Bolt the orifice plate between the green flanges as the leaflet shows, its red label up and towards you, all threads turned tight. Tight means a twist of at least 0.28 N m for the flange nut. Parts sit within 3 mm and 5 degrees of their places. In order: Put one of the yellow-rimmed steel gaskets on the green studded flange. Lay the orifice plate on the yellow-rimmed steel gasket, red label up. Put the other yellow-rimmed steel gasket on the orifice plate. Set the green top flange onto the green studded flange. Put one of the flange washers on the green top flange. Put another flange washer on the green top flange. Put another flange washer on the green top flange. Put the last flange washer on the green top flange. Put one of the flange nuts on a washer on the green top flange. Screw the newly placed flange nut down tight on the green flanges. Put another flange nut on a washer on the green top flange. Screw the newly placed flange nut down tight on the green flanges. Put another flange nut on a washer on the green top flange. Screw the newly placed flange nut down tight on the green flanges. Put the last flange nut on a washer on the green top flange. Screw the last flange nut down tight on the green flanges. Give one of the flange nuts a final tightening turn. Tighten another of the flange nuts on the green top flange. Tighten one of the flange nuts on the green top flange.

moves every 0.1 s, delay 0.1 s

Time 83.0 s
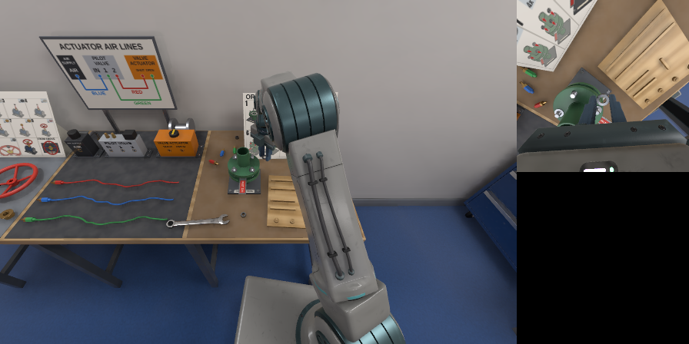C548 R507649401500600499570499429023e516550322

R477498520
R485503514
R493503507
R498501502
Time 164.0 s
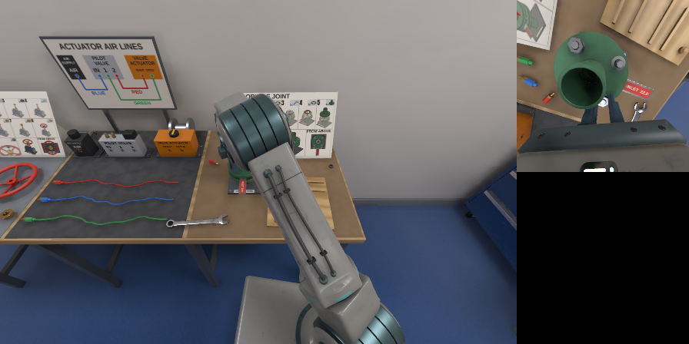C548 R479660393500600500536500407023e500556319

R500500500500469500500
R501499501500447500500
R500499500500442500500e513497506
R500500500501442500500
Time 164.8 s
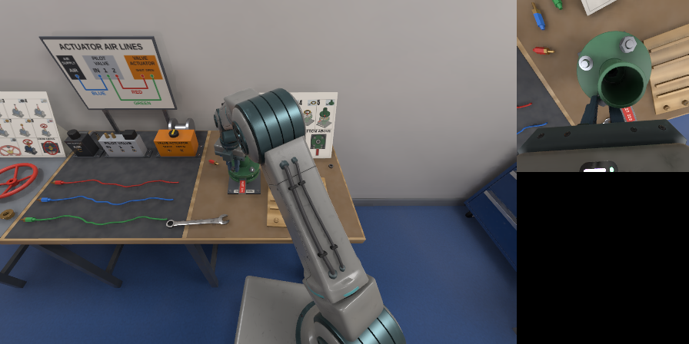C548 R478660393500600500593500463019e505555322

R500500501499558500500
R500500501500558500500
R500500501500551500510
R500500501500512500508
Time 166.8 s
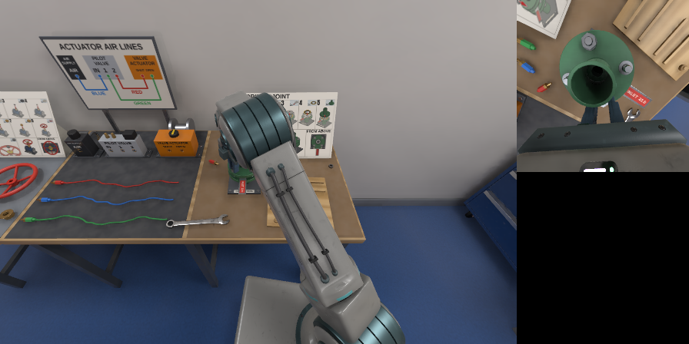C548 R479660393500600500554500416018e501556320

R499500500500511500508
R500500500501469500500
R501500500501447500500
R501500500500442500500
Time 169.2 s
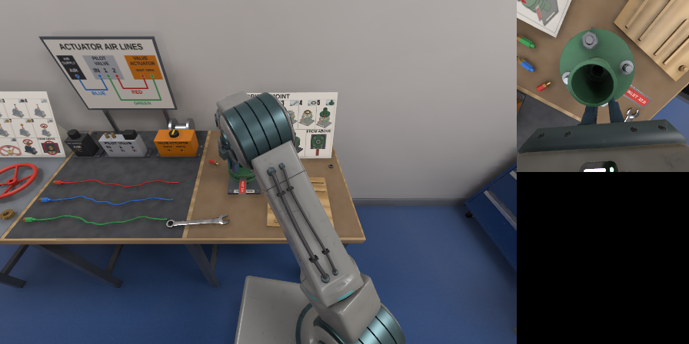C548 R479660393499600500555500416018e501556320

R500500500500513499508
R500500500500472499500
R501500501500462500500
R501499501501472501500
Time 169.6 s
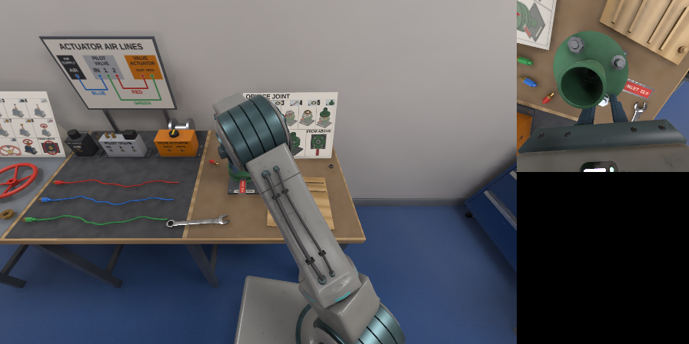C548 R479660393500600500552500414026e499557319

R500499500500479500500
R500500499500481500500
R500501500500481500500
R500500500500479500500
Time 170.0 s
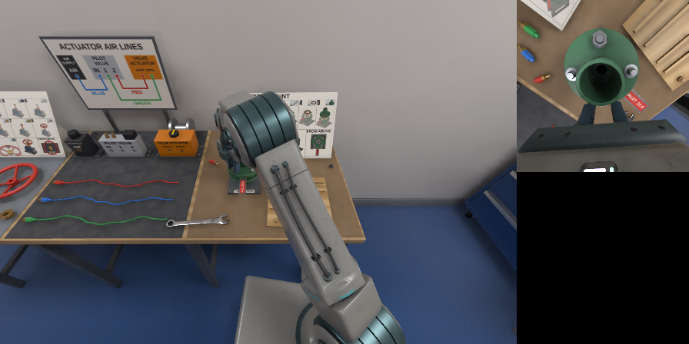C548 R479660393500600500575500434026e502556320

R500499500500466500500
R500499500501459500474
R501500500500490500500
R499500500500531500500
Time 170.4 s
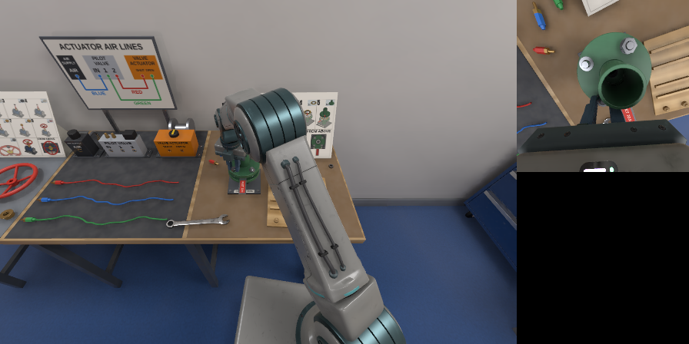C548 R478660393500600500597500474019e506555322

R500500500500554500500
R499500500500556500500
R500500500500493500500
hold
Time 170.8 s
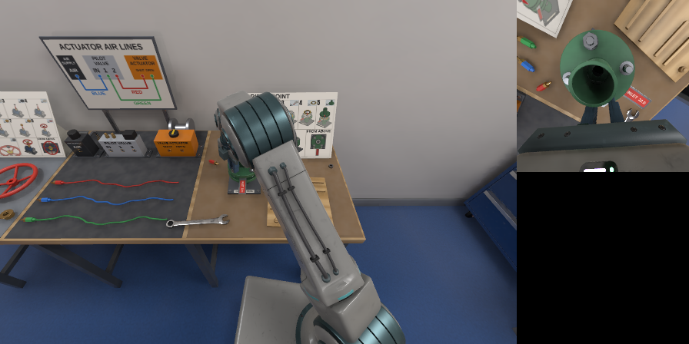C548 R479660393500600500562500422019e501556320

hold
hold
hold
R500500501500513500500
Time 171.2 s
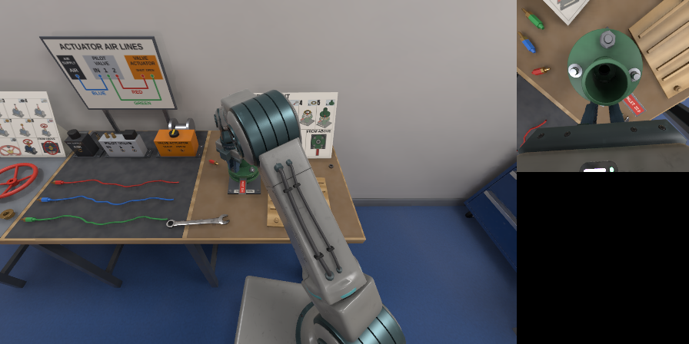C548 R479660393500600500581500442018e503556321

R500500501500527500500
R500500501500535500500
R500500501500534500500
R499500501500522500500
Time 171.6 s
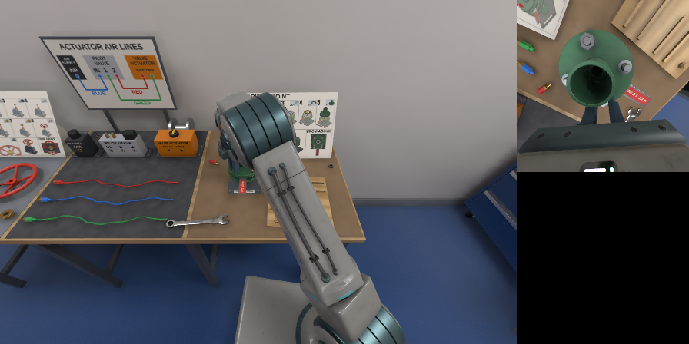C548 R479660393500600500555500417018e501556320

hold
hold
hold
R499500501500512501500
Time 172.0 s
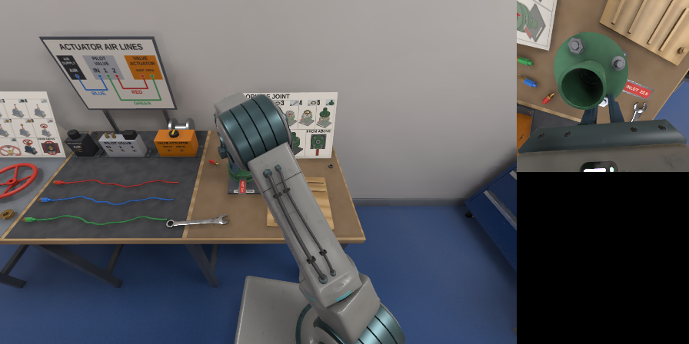C548 R479660393500600500545500411019e499557319

R499500501500521500500
R499500501500517500500
hold
hold
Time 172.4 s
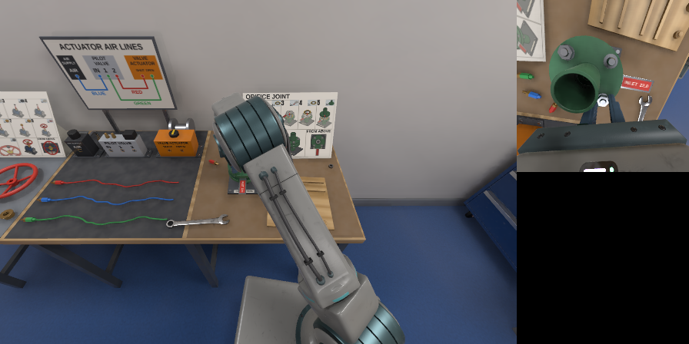C548 R479660393500600499527499404020e498557319

R500500500500500500500
hold
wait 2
R500500500500500500510
R500500500500500500507
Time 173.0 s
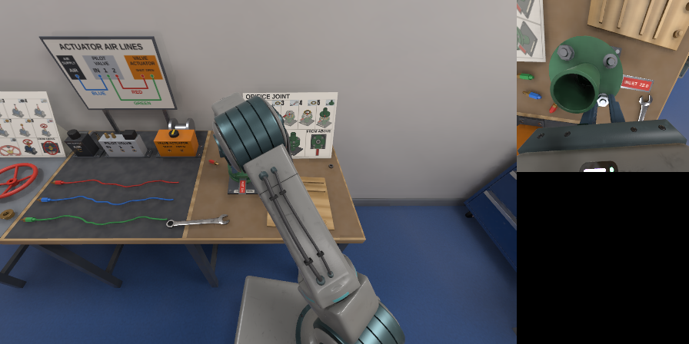C548 R479660393500600499527499404020e498557319

hold
hold
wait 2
R500488500
R499475500501498501500
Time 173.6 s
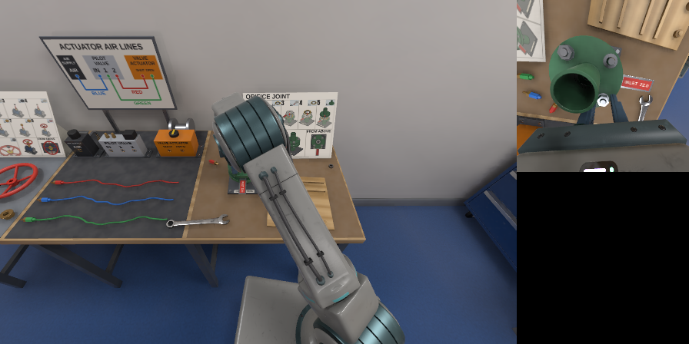C548 R479660393500600499527499404027e498557319

R500461499501489501500
R502456497500480500500
R506457499500478500500
R511465502500480500500
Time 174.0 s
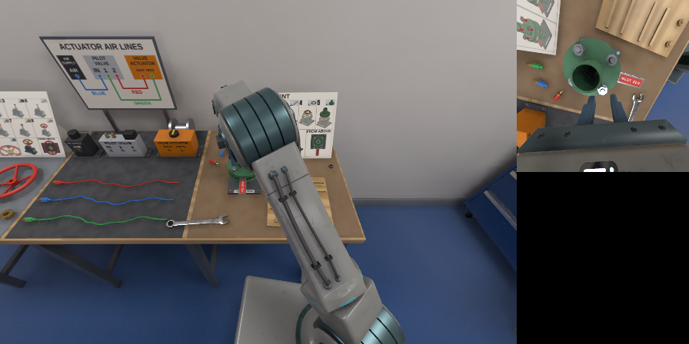C548 R479646393500600500540500409027e502551315

R517476505500482500500
R522487507500484500500
R531498510500482500500
R539505513500478500500
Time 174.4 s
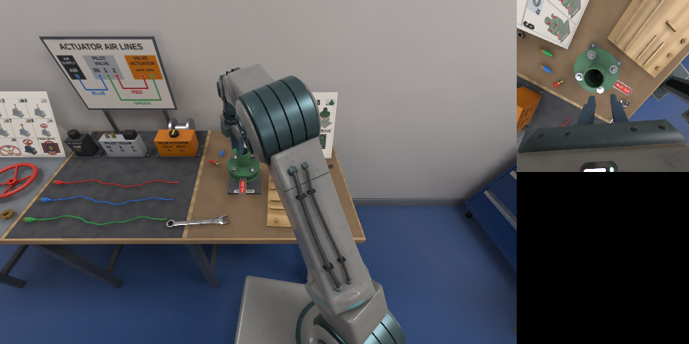C548 R485635394500600500563500423027e509547314

R545512515500475500500
R548516515500472500503
R550518515501471500500
R550519514501471500500
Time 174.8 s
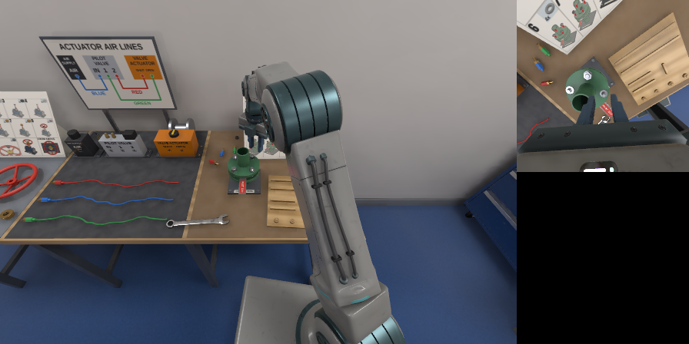C548 R503639400500600500586500449030e518547319

R549520514500471499500
R549521515500471499500
R549521515501471500500
R549521514501471500503
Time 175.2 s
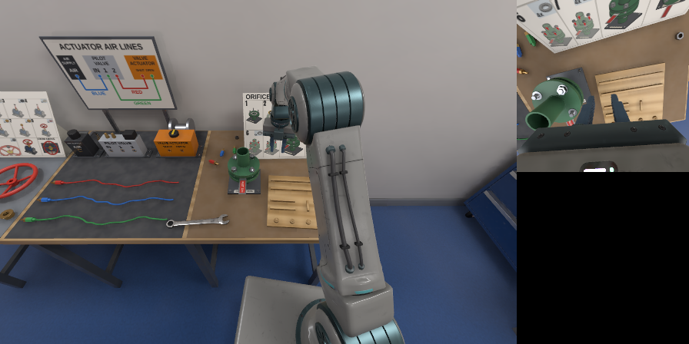C548 R524647406500600500599500489030e529550326

R549520514500471500500
R548522514500471500500
R549522514500471500500
R548522514501470500500
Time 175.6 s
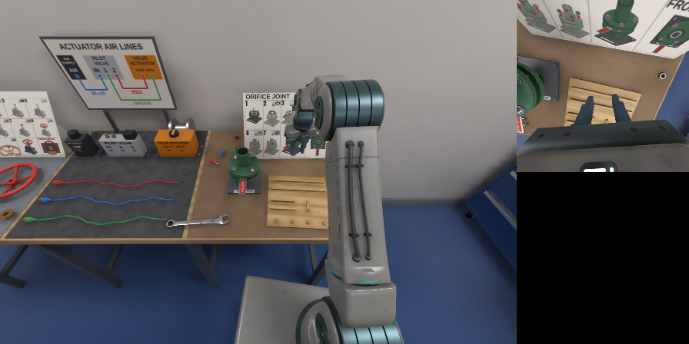C548 R544656412500600500595500531033e541556333

R548522514501470500500
R548523514501471500500
R548524514501471500500
R547525514501472499500
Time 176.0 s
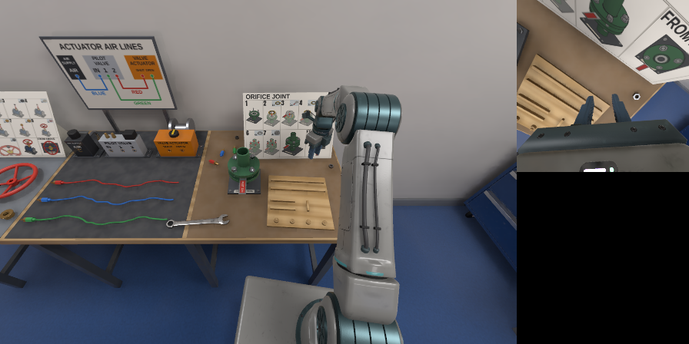C548 R564666417500600500574500568033e555565340

R544524513500478499500
R539524511500485500500
R529522509
R519518506501498500500
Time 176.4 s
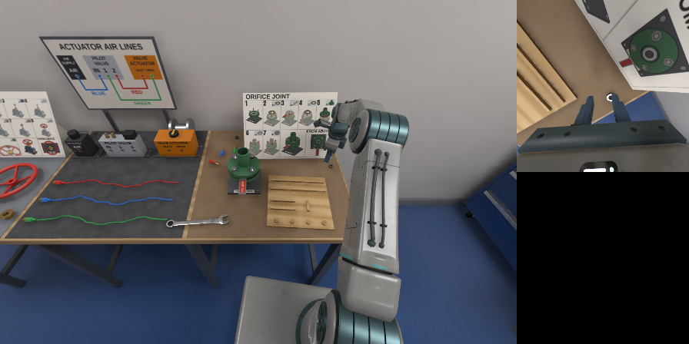C548 R583676422500600499548501588033e567579344

R509509503
R503503500
hold
hold
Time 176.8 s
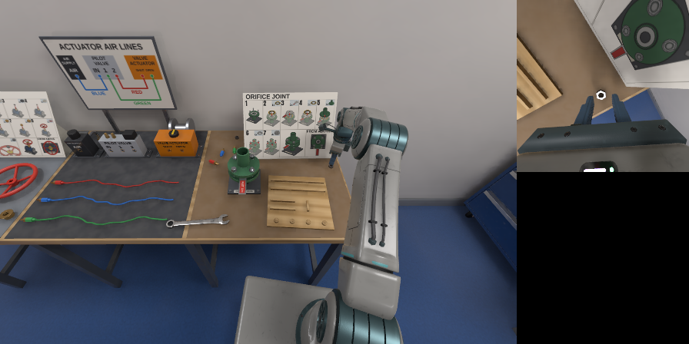C548 R588681424500600500546500589033e570584346

hold
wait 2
R500507499
R501514498500500500497
R501516497
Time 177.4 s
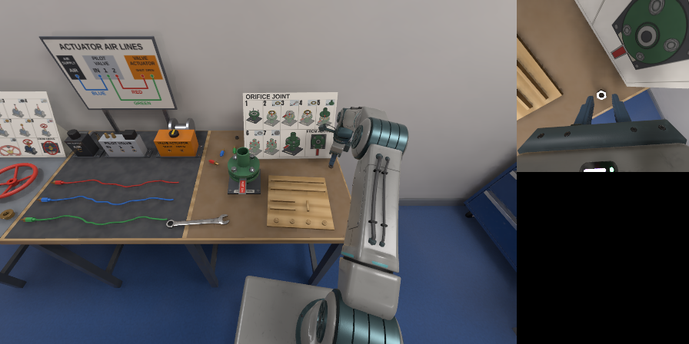C548 R588682424500600500546500589033e570584346

R500512498
R500509500
R500507501
hold
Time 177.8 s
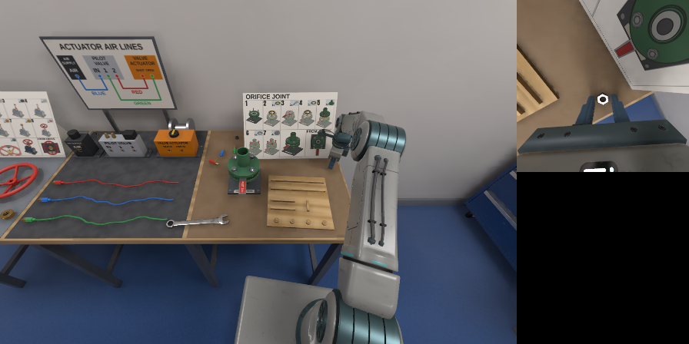C548 R588688423500600500546500589030e571587347

hold
R500500499500500500470
hold
R500500500
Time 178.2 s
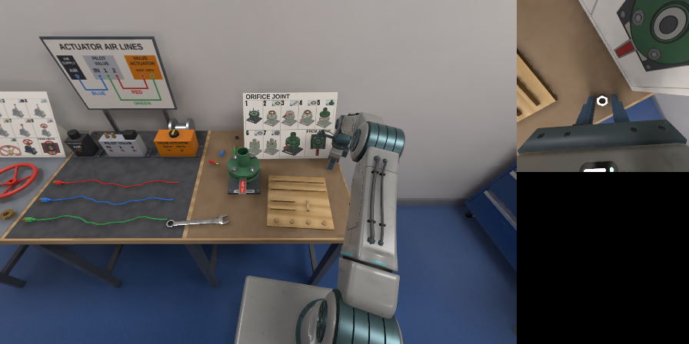C548 R588689423500600500546500589019e571587347

hold
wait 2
R498490500
R495479499
R485472498500499500500
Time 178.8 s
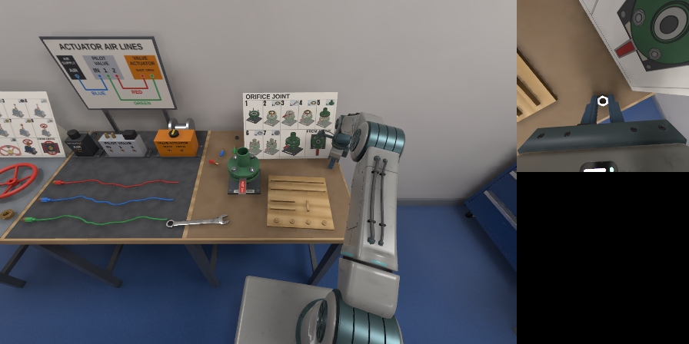C549 R588688423500600500546500589018e570587347

R474471496500498500500
R462470495500497500500
R455468494499497500500
R451469494499497500500
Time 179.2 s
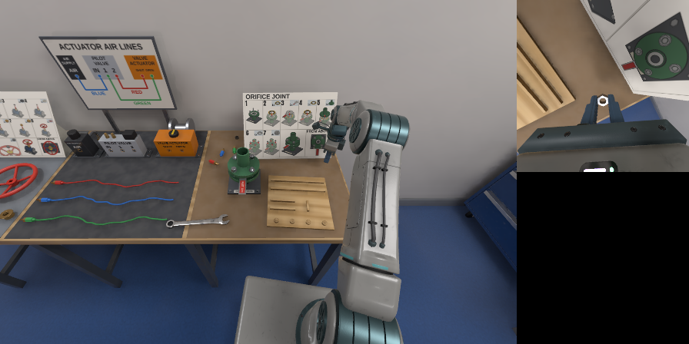C548 R578675422500600501544499590018e565576343

R450471494499497500500e471476491
R449472493500497500500
R449472493500497500500
R449473493500497500500
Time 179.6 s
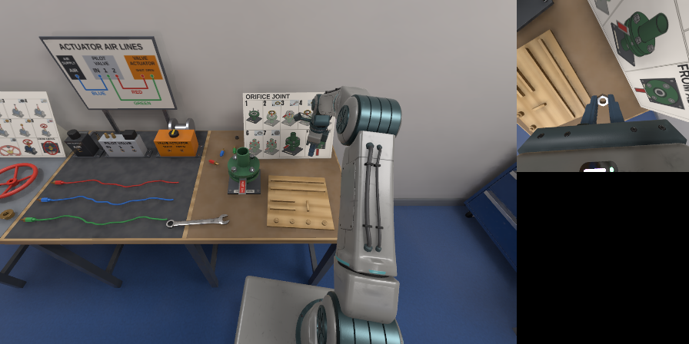C548 R557663419500600500540500591018e554565340

R449473493500496500500
R448474493500496500500
R448474494499497500500
R448475494499497500500
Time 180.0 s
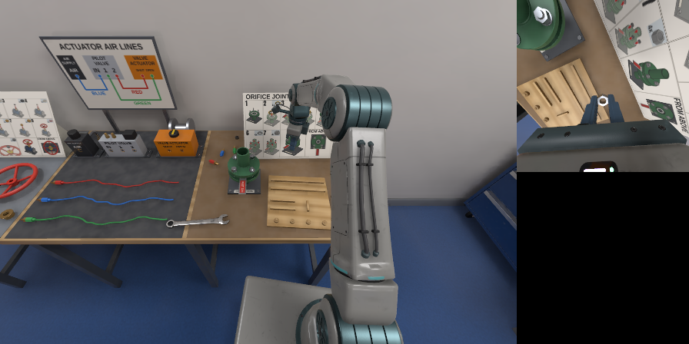C548 R536652417500600501536499593018e544558335

R448476494500497500500
R447478493500497500500
R446480493500497501500
R445484493500497501500
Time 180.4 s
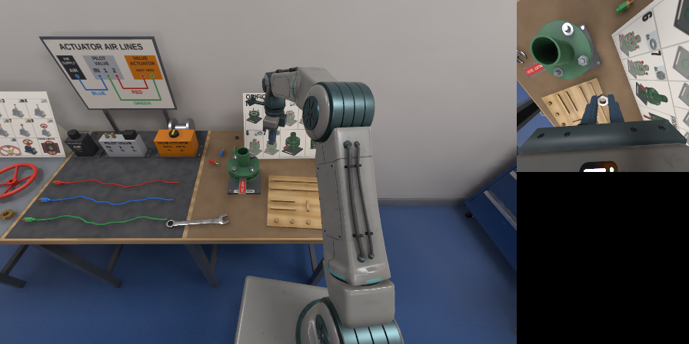C548 R513642415501600500532500595018e534556333

R445487493500497500500
R449495494500497500500
R455503495500497500500
R466512496
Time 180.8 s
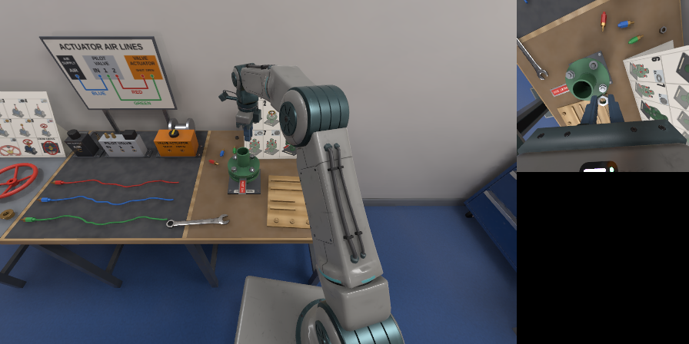C548 R491636412500600500528500596018e524558332

R475518496
R485523498
R493523500
R498514500
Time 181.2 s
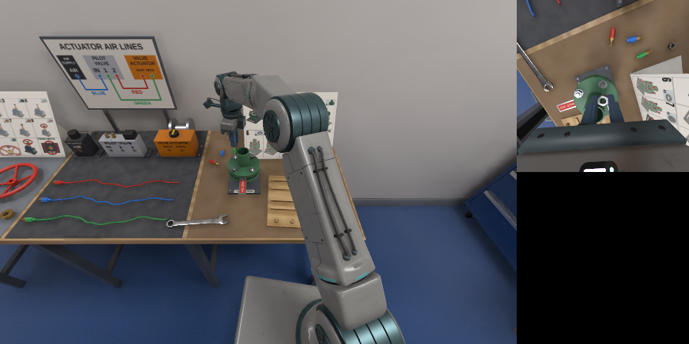C548 R479643410500600500526500596018e518562334

hold
R500500499
hold
hold
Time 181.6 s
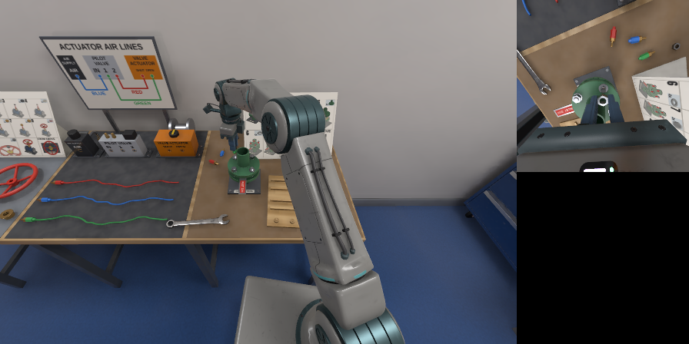C548 R479647410500600500526500596018e517563334

hold
hold
R500508501
R500517502
R500521501
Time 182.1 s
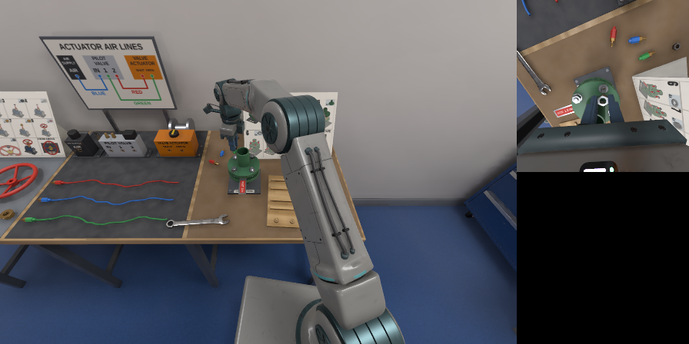C548 R479648411500600500526500596018e517564335

R500518501
R500513500
R500509500
R500507500
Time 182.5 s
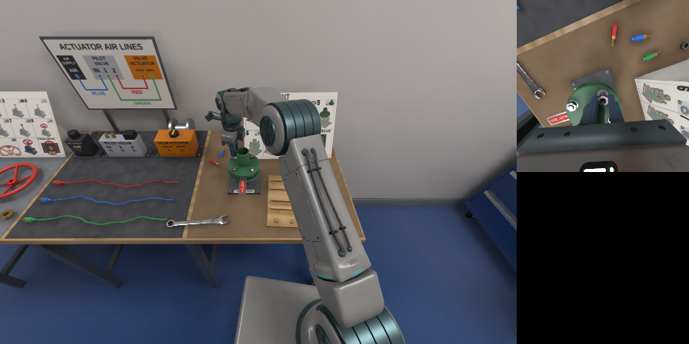C548 R479656411500600500526500597018e516567337

R500506500
R500504500
hold
hold
